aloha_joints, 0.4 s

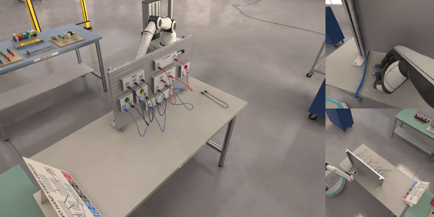R joints 69 62 67 25 86 -105, 444 -478 17, 3 55 -83, 100 -5 0, 10, tips 25 44 155, 25 90 157, 9 62 105, -14 57 94, -30 55 85. Torso joints 531. Base. Camera 1537 -1671 1093, -53 57 -63, 73 68 1
[1.204, 1.078, 1.178, 0.434, 1.502, -1.830, 0.08, 0.025, 0.044, 0.155, 0.025, 0.090, 0.157, 0.009, 0.062, 0.105, -0.014, 0.057, 0.094, -0.030, 0.055, 0.085, 0.531, 0.000, 0.000, 0.000]

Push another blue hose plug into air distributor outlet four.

[1.203, 1.107, 1.168, 0.446, 1.486, -1.839, 0.07, 0.025, 0.044, 0.155, 0.025, 0.089, 0.156, 0.009, 0.062, 0.105, -0.014, 0.057, 0.094, -0.030, 0.055, 0.084, 0.531, 0.000, 0.000, 0.000]
